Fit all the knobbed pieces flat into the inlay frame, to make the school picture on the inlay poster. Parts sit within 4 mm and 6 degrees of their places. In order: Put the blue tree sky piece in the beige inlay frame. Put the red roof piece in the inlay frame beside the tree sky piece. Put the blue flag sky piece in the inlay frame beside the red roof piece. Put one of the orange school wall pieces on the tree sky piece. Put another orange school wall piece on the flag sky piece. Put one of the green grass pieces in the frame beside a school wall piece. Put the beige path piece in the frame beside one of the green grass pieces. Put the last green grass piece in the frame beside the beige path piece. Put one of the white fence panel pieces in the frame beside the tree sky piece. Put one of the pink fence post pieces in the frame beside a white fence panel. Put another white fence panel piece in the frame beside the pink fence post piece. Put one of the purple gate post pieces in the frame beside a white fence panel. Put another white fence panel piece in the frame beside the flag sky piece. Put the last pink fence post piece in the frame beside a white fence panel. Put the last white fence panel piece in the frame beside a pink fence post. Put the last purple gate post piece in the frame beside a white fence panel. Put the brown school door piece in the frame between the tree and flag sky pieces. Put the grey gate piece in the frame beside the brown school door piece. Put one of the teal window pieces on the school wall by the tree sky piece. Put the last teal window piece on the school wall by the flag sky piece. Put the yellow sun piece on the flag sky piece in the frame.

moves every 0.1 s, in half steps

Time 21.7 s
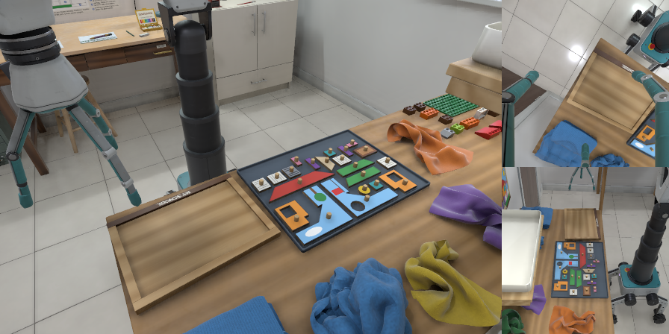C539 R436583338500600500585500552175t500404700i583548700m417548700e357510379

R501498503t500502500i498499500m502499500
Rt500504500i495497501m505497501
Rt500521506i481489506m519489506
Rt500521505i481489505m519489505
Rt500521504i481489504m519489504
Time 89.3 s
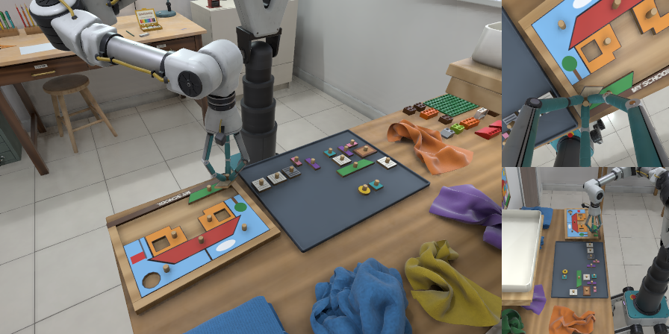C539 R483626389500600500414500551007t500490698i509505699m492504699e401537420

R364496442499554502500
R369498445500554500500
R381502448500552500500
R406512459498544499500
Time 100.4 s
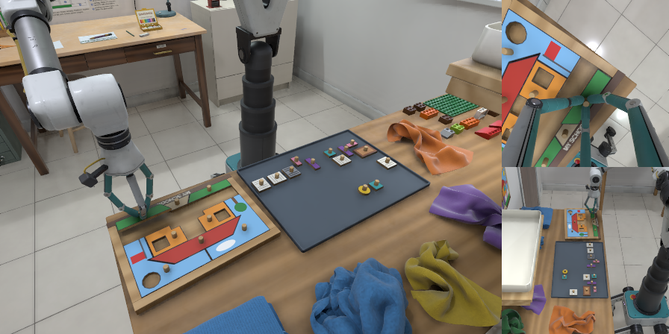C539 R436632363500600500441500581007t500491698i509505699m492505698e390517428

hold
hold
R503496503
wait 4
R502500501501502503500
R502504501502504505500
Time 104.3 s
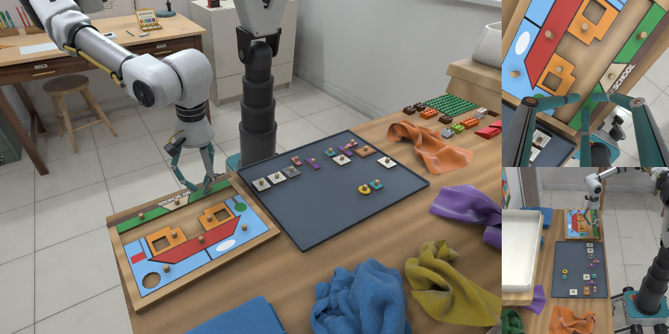C539 R472627382499600501440499580022t500483700i515509699m485509700e398531422

R630496562
R630498562498500499500t500499500
R630498562
R629498564
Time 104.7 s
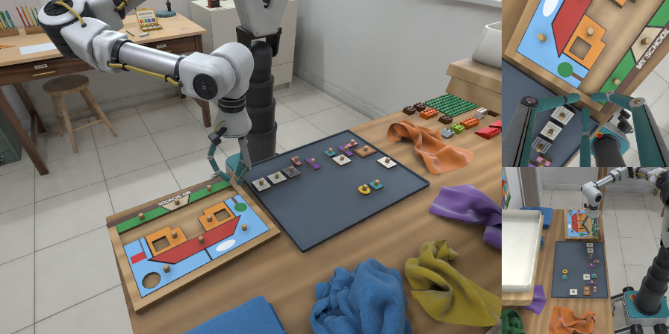C539 R493627391499600500440499580022t500482700i515509699m485509700e409544415

R629498564499500497500
R622508560
R609520554
R582528542
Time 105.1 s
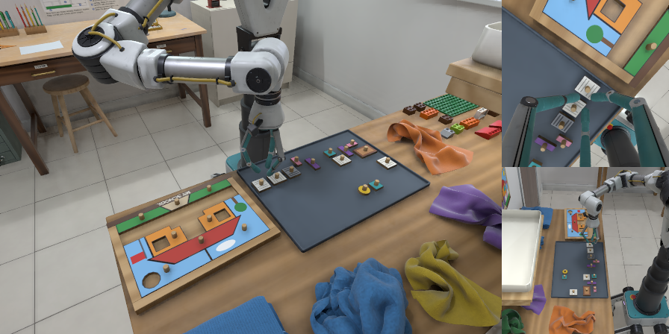C539 R512629400500600500440500580022t500482700i515509699m485509700e424556410

R556528528
R528520515
hold
hold
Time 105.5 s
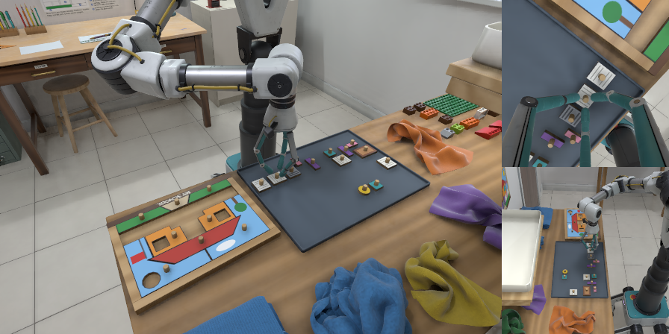C539 R519632403500600500440500580022t500482700i515509699m485509700e430560410

hold
hold
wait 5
R499512502t500505500i496498500m505497500
R499524502
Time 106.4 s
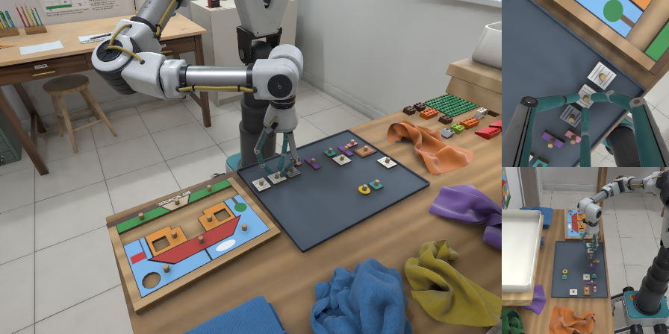C539 R519633403500600500440500580020t500483700i514508699m486508700e430561410

R499526502t500505500i496498500m505497500
R501520503t500505500i496498500m504498500
Rt500501500i500499500m501499500
Rt500505498i494496498m507496497
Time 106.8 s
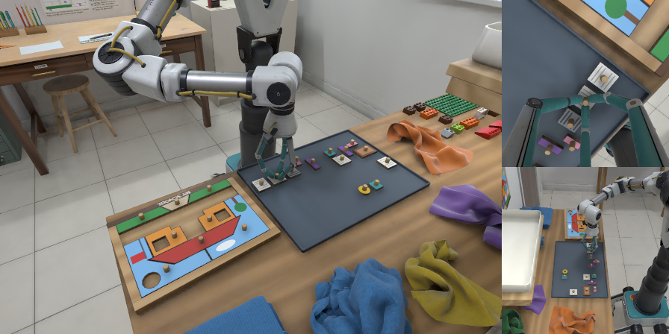C539 R519637403500600500440500580010t500489700i511507700m491505700e430562410

Rt500510496i487492494m514492494
R501496503t500515494i481489491m519490491
R501488503m518490492
R499476502t500513495i482490492
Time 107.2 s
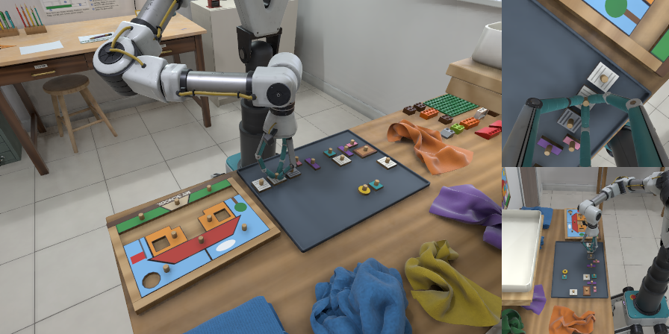C539 R519637404500600500440500580007t500491698i509506699m493504699e430562410

R497460501
R494448499
R480444491
R459448479500498500500
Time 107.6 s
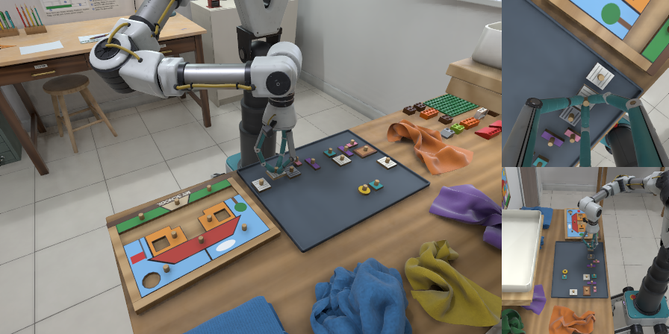C539 R518630403500600500440500580007t500491698i509506699m492504699e429559409

R432464467500496500500
R408478456
R394490449500496500500
R389494445500496500500
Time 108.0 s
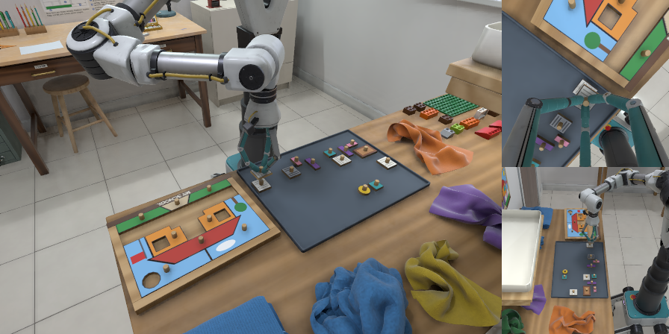C539 R505626397500600500439500579007t500491698i509506699m492504699e418551412

R391498446
R398502449499496502500
R419512461
R444524474500496500500
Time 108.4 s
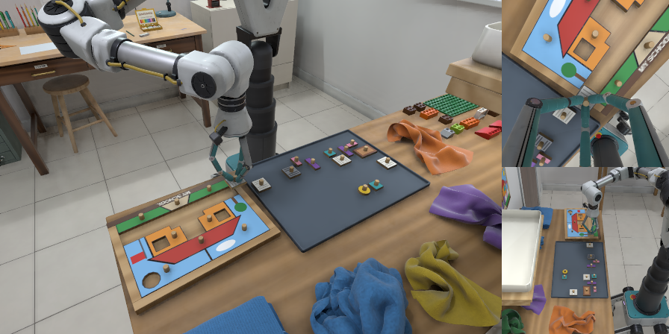C539 R489627388500600500437500578007t500491698i509506699m492504699e406541416

R468530488500498500500
R486528496
R496518500
R499510502
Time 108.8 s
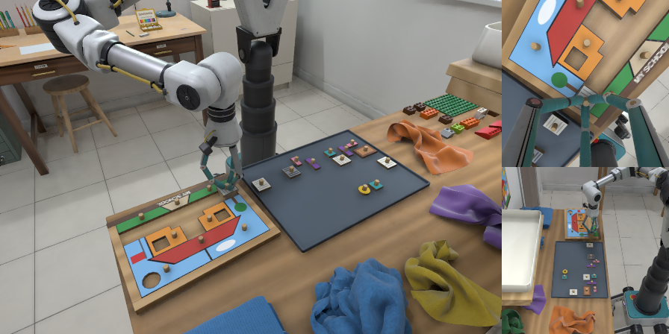C539 R485631386500600500437500577007t500491698i509506699m492504699e404540418

Rt500512496m518491492
hold
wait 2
R503498503
R503502503502502501500
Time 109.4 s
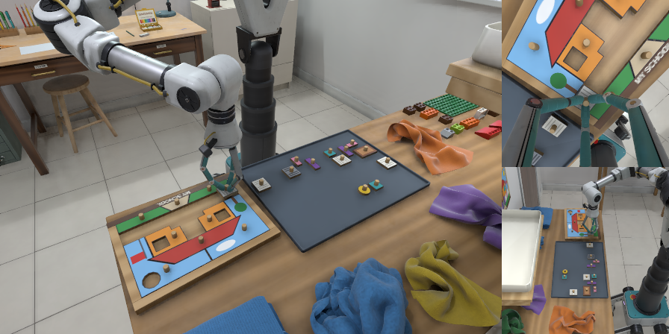C539 R485632386500600500437500577007t500491698i509506699m493504699e404541418

R504506506502504501500
R503508503
R501508503
R501508503
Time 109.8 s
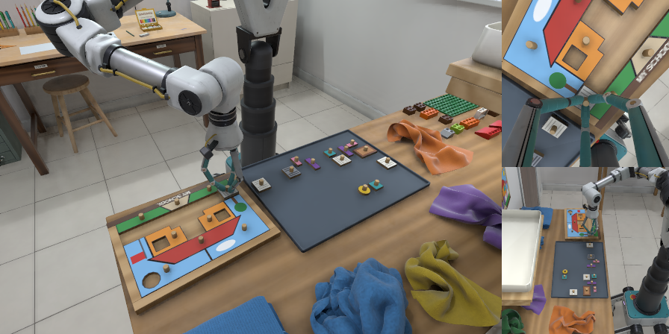C539 R486633387500600501438499578007t500491698i509506699m493504699e405542418

R501508503
R503510503
hold
R503504503
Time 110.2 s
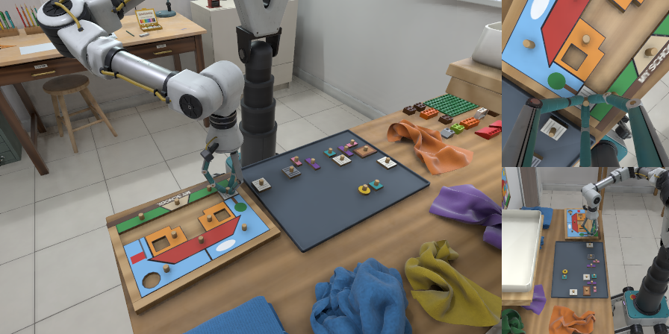C539 R486635387500600501438499578007t500491698i509506699m493504699e405543418

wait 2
R501496503t500509497i486492494m514494494
Rt500503499i495497498m505498498
R501494503t500499500i501500500m499500500
R501492503t500499500i501501500m499501500
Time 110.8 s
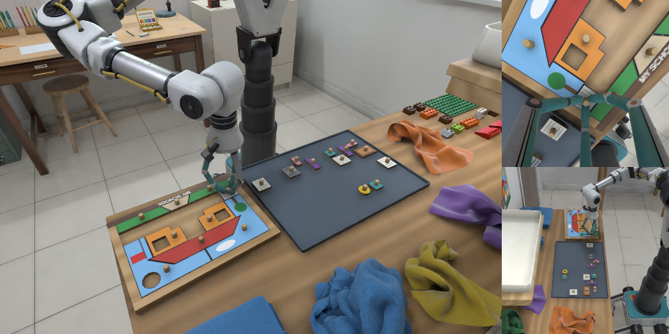C539 R486635387500600501438499578010t500489699i511506699m491505699e405543418

R501482503t500498500i501501500m498501500
R503470503t500498500i501501500m498501500
R515458511t500497500i503502500m497502500
R530452525t500497500i502501500m496502500
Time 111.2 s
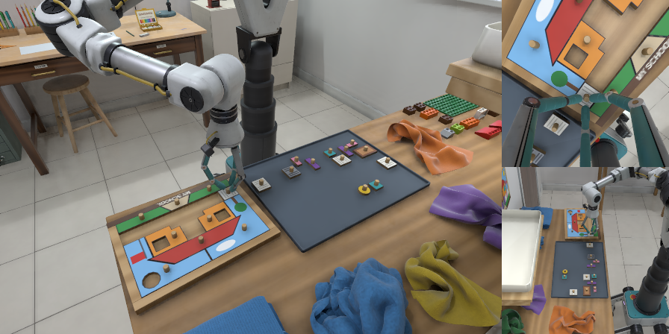C539 R487631387500600501438499578016t500486699i513508699m489507699e405542418

R558462546t500497500
R582476562500500500500i501500500m497501500
R602488575t500498500
R612494582t500499501e579562468
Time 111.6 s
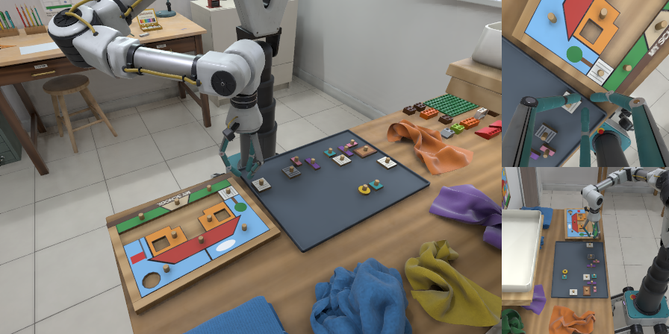C539 R499627397500600501438499578021t500483699i514508699m485508699e411547415

R618496587t500499501
R620496588498500499500
R619498590
R618500589
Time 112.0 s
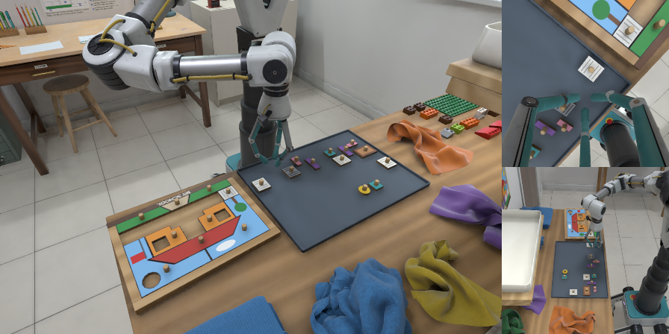C539 R518627410500600500438500578021t500483700i515508699m485508699e427558410

R611510584
R601520577
R577526557
R550528540
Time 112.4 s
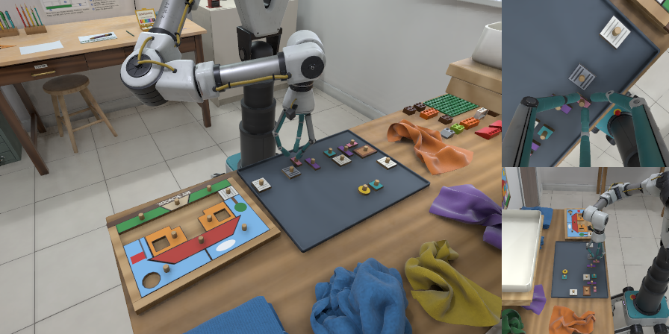C539 R532630421500600500438500578021t500483700i515508699m485508699e444567408

R528520521
hold
hold
hold
hold
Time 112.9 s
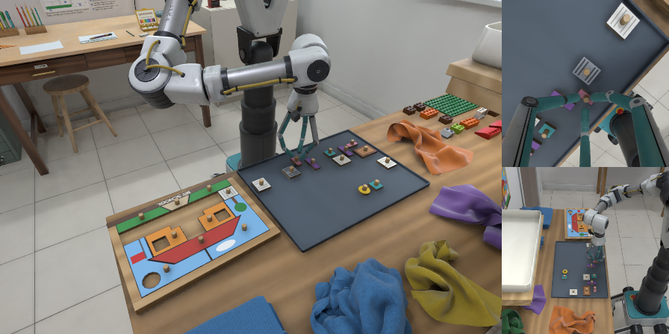C539 R535633423500600500438500578021t500483700i515508699m485508699e447570409

R499512502t500503500i499499501m502499501
R499524502t500505500i497498501m504498501
R499526502t500505500i496498500m504498500
R499520502t500505500i495497500m506497500
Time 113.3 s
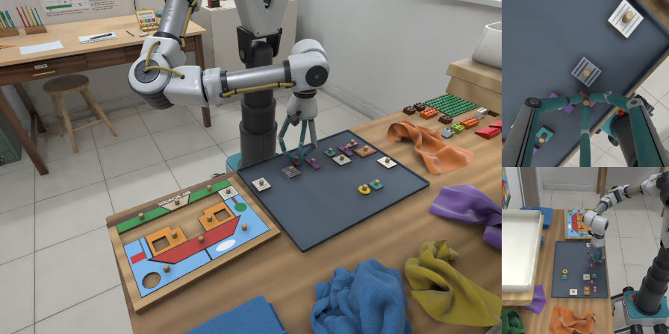C539 R535636422500600500438500578013t500488700i511507700m489506700e447571410

Rt500503499i496498498m504498498
Rt500507497i490494496m510494496
R501500503t500512495i484491493m516491493
R501496503t500514494i481489492m519490492
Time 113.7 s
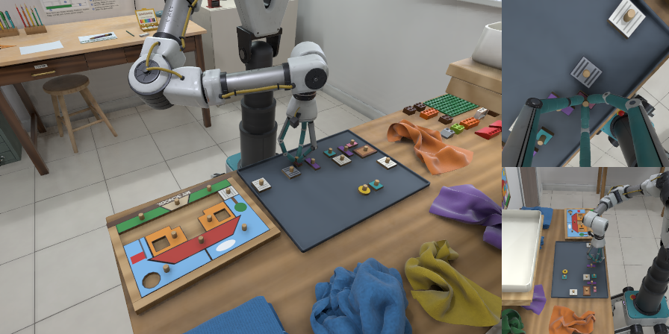C539 R535637422500600500438500578007t500491698i509505699m491505699e447571410

R501488503
R501476503t500513495
R499460502t500512496m518490492
R493448497
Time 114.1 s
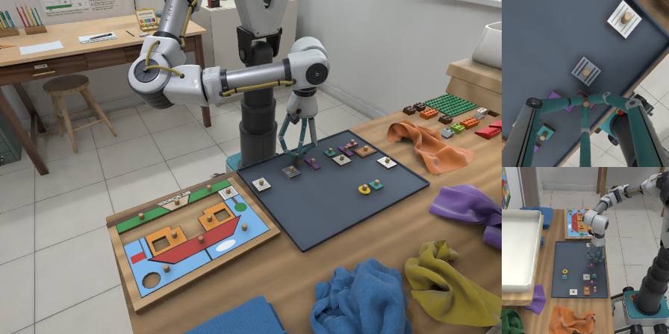C539 R534633423500600500438500578007t500491698i509505699m492505699e447570410

R475446482
R451450467499498502500
R423464447
R400478430500496500500
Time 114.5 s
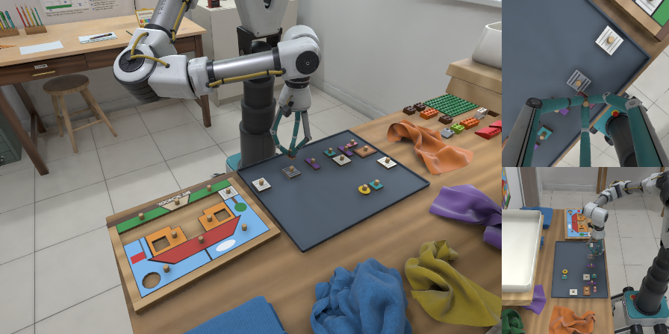C539 R527626417500600500437500578007t500491698i509505699m492505699e441565408

R385490419500496500500
R378496416
R377496413500496500500
R377496413
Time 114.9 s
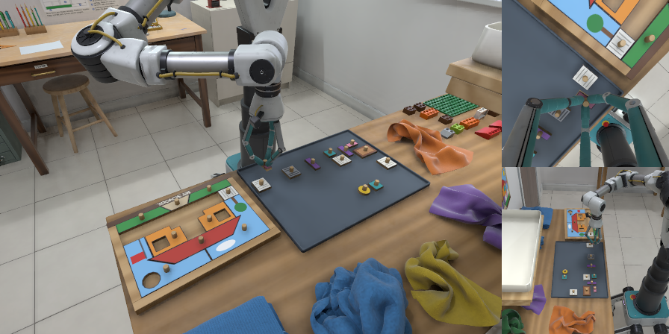C539 R508626403500600500436500577007t500491698i509505699m492505699e422554411

R375496412
R375496412497498501500
R380498416497496501500
R391502421
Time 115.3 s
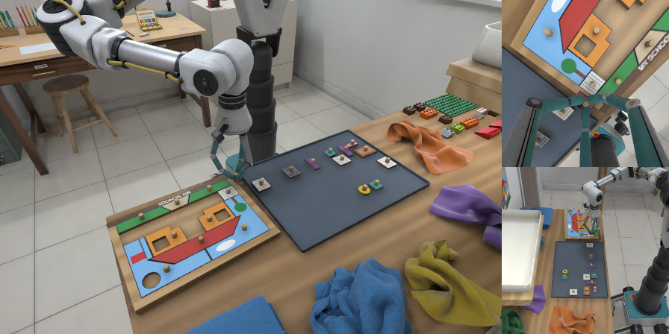C539 R489626389500600500434500576007t500491698i509505699m492505699e407541416

R414512439
R440522457500498500500
R468530479
R484528491
